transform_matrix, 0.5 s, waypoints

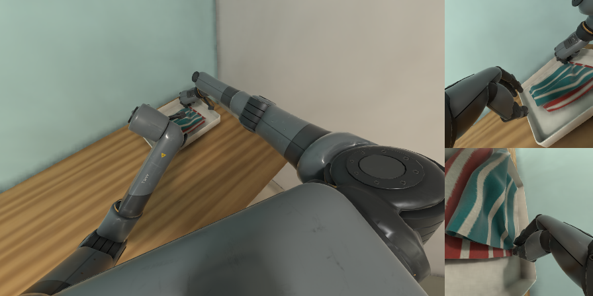R 787 -85 829, 52 7 -85, 14 98 17, 0, tips 16 39 124, 24 50 125, 6 48 125, -13 48 121. L 552 72 975, 23 7 -97, -94 -25 -24, 32, tips 17 -23 123, 26 -71 125, 6 -71 124, -15 -71 121. Base. Head -22 58. Camera 114 -26 1407, 49 -20 -85, -38 -93 0
right matrix: -0.842 0.144 0.520 0.787 0.210 0.975 0.070 -0.085 -0.497 0.168 -0.852 0.829; gripper: 0.000; thumb: 0.016 0.039 0.124; index: 0.024 0.050 0.125; middle: 0.006 0.048 0.125; ring: -0.013 0.048 0.121
left matrix: 0.263 -0.937 0.232 0.552 -0.965 -0.254 0.068 0.072 -0.005 -0.242 -0.970 0.975; gripper: 0.032; thumb: 0.017 -0.023 0.123; index: 0.026 -0.071 0.125; middle: 0.006 -0.071 0.124; ring: -0.015 -0.071 0.121
base: 0.000 0.000 0.000
head: -0.385 1.011

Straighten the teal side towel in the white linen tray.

right matrix: -0.842 0.145 0.520 0.786 0.211 0.975 0.069 -0.092 -0.497 0.168 -0.851 0.829; thumb: 0.023 0.080 0.101; index: 0.022 0.025 0.112; middle: 0.006 0.035 0.118
left matrix: 0.263 -0.937 0.232 0.552 -0.965 -0.254 0.069 0.072 -0.005 -0.242 -0.970 0.975; thumb: 0.017 -0.022 0.123; index: 0.025 -0.071 0.124
head: -0.383 1.011
